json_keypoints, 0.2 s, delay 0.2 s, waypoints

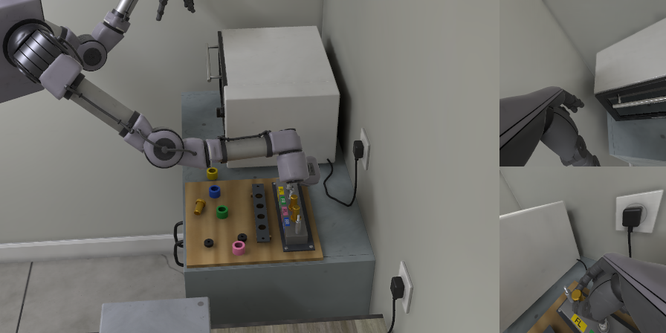R 595 -455 104, -1 71 -71, 99 -11 -12, 6, tips 15 31 125, 22 60 126, 5 44 68, -12 41 60, -27 39 55. L 616 192 327, 0 0 -100, -100 0 0, 96, tips 15 12 123, 26 -105 124, 5 -106 125, -16 -106 122, -40 -102 103. Base. Camera -442 -1766 1354, 45 66 -59, 82 -57 0
{"right": {"points": [596.3, -540.0, 188.8, 582.6, -453.5, 105.7, 608.2, -456.4, 102.6], "thumb": [15.0, 31.2, 124.8], "index": [21.6, 60.4, 125.9], "middle": [5.0, 44.0, 67.5], "ring": [-11.5, 41.0, 59.7], "little": [-27.3, 38.5, 54.6]}, "left": {"points": [616.2, 191.9, 447.4, 558.2, 192.0, 327.4, 674.2, 192.0, 327.4], "thumb": [15.0, 12.0, 123.1], "index": [25.9, -105.4, 124.4], "middle": [5.0, -106.2, 125.3], "ring": [-16.1, -106.3, 121.7], "little": [-39.7, -102.0, 103.2]}, "base": [0.0, 0.0, 0.000]}

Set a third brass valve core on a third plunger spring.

{"right": {"points": [596.2, -539.9, 180.9, 585.5, -453.8, 97.4, 605.3, -456.1, 94.9], "thumb": [16.5, 37.1, 123.5], "index": [20.6, 54.7, 124.2], "middle": [5.0, 44.0, 66.8], "ring": [-11.5, 41.8, 58.8], "little": [-27.6, 38.5, 54.7]}, "left": {"points": [616.5, 191.9, 447.5, 558.5, 191.9, 327.5, 674.5, 191.9, 327.5]}, "base": [-0.1, 0.0, 0.000]}
